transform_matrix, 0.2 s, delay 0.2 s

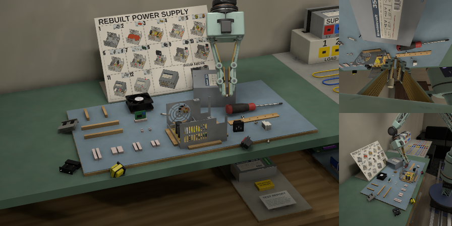R 538 419 107, -52 16 -84, -31 -95 1, 8. Base. Camera -869 1013 816, 85 -24 -46, -29 -96 -3
matrix: 0.793 -0.309 -0.524 0.538 -0.262 -0.951 0.164 0.419 -0.550 0.007 -0.835 0.107; gripper: 0.008
base: 0.000 0.000 0.000

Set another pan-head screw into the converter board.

matrix: 0.523 -0.723 -0.452 0.515 -0.545 -0.691 0.475 0.432 -0.655 -0.002 -0.755 0.092; gripper: 0.005
